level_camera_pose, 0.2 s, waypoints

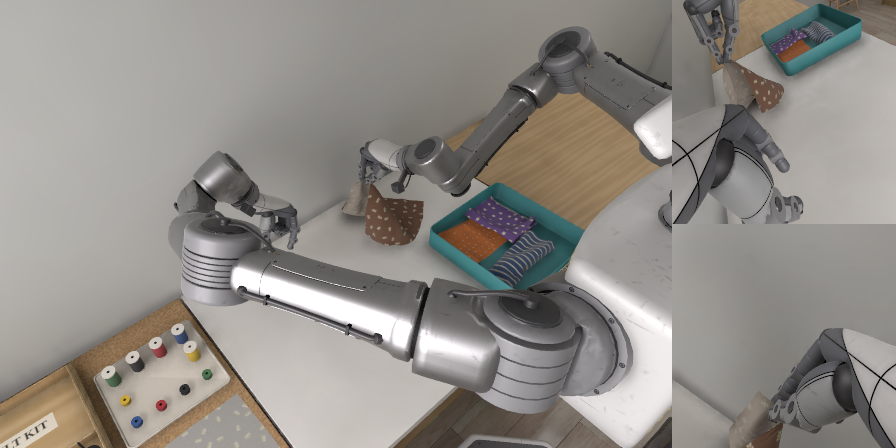R 33 768 944, -29 91 31, -62 -42 66, 0, tips 17 44 135, 20 56 136, 7 48 68, -11 47 60. L -163 806 756, -2 97 -25, -77 -17 -61, 17, tips 15 -27 134, 17 -74 136, 7 -47 80, -11 -44 71. Base. Camera 1783, -4 70 71, 100 5 0
R508692486471591531438458566000t500500500i500500500m500500500r500500500 L459702439498597475423483439017t500500500i500500500m500500500r500500500 B500500500

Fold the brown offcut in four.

R508691486t502521492i502479491m500499500r500499500 L460702439500597476424484437024t499504500i499496500
